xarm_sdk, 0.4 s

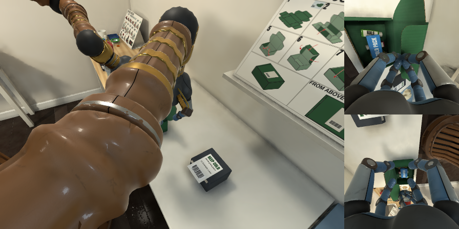R 653 -228 268, 0 21 -98, -65 75 16, 59, tips 0 -40 179, 39 0 179, 0 39 179, -39 0 179. L 669 15 213, 61 0 -79, 56 71 43, 4, tips 0 12 177, 10 0 177, -1 -11 177, -11 1 177. Base. Camera 473 -594 651, 36 62 -70, 88 -47 3
right.set_servo_cartesian([652.7, -228.3, 267.8, 170.8, 7.8, -140.4])
right.set_gripper_position(258)
right.move_thumb(0.0, -39.6, 179.0)
right.move_index(39.3, -0.1, 179.0)
right.move_middle(0.1, 39.4, 178.8)
right.move_ring(-39.5, 0.3, 179.0)
left.set_servo_cartesian([668.8, 15.0, 212.6, 151.7, 25.6, 128.6])
left.set_gripper_position(17)
left.move_thumb(0.0, 12.5, 176.9)
left.move_index(10.2, 0.2, 177.4)
left.move_middle(-0.8, -11.1, 177.3)
left.move_ring(-10.9, 0.9, 176.9)
base.move(0.0, 0.0, 0.0)

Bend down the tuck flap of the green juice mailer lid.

right.set_servo_cartesian([652.7, -228.5, 267.8, 170.8, 7.8, -140.4])
right.set_gripper_position(259)
right.move_thumb(0.0, -39.8, 179.2)
right.move_index(39.7, -0.1, 179.1)
right.move_middle(0.1, 39.7, 178.9)
right.move_ring(-39.9, 0.3, 179.1)
left.set_servo_cartesian([653.0, 19.5, 271.2, 169.5, 11.9, 134.6])
left.set_gripper_position(259)
left.move_thumb(0.0, 39.7, 179.0)
left.move_index(39.5, 0.3, 178.7)
left.move_middle(-0.1, -39.4, 179.2)
left.move_ring(-40.7, 0.1, 178.7)
